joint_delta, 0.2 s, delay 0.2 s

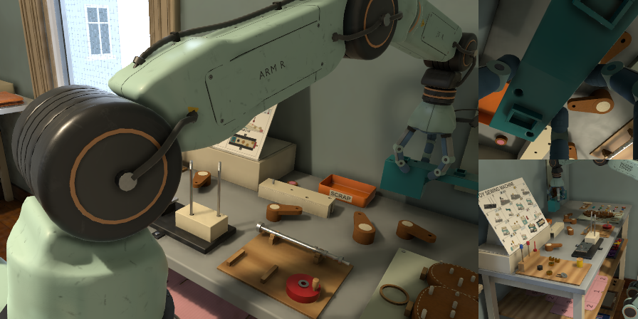R joints 15 57 40 2 76 164, 649 -181 134, 0 0 -100, -100 0 0, 56, tips 0 -45 147, 26 17 145, -26 17 145. Torso joints 271. Base. Camera -208 -283 435, 76 53 -37, 58 -81 5

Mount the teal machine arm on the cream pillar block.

R501492487500522500485t500523494i497484497m501485497 B500500500
